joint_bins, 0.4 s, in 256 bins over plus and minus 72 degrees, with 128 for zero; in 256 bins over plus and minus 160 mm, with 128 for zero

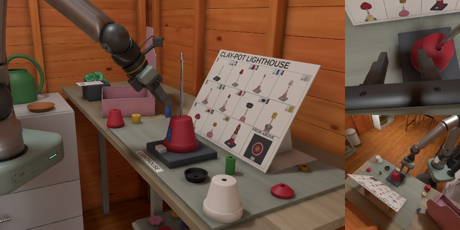R joints 16 6 28 122 44 25 -70, 514 162 155, 44 43 -79, 70 -71 0, 46. Torso joints 448. Base. Camera 838 -708 392, -31 91 -29, 95 33 1

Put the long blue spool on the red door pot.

123 141 137 116 124 145 103 106 128 128 128 128
